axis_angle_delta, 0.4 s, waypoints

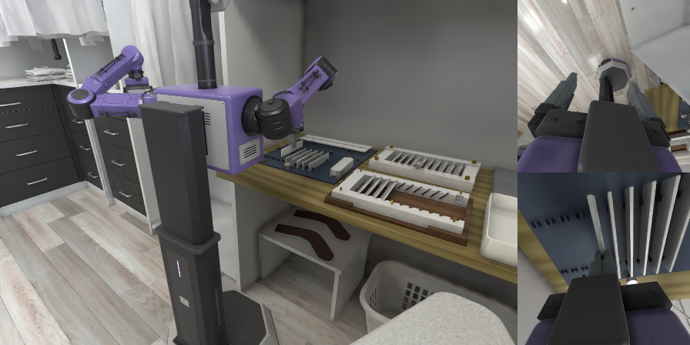R 553 -47 82, 1 1 -100, -9 -100 -1, 5. L 148 536 290, 0 0 -100, 77 -64 0, 94. Base. Camera -644 -688 528, 75 53 -40, 57 -82 -2

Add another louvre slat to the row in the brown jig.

right position: -4.2 -15.1 2.0; rotation: 0.99 -0.11 0.04 10.1; gripper: 0.0
left position: 0.0 -0.1 0.0
base: 0.0 0.0 0.0
